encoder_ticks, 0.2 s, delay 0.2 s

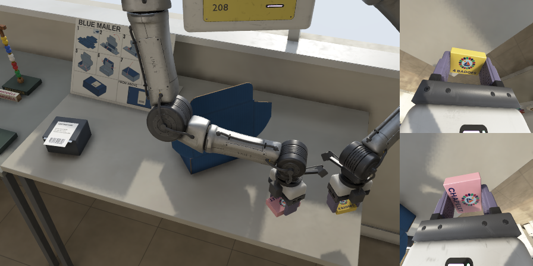R joints 18 -1 -76 78 16 -84 -43, 260 110 863, 1 0 -100, 90 45 1, 54. L joints 11 50 -66 105 32 -64 70, 268 275 862, 0 0 -100, -23 97 0, 59. Torso joints 594. Base. Camera 938 -122 1778, -73 0 -69, 2 100 -2
2247,2032,1184,2938,2232,1088,1562,54,2172,2621,1301,3241,2417,1315,2848,59,594,0,0,2048

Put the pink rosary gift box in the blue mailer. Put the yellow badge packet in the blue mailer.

2222,2185,1200,3124,2249,1053,1562,51,2072,2654,1297,3359,2310,1288,2962,56,595,0,0,2048
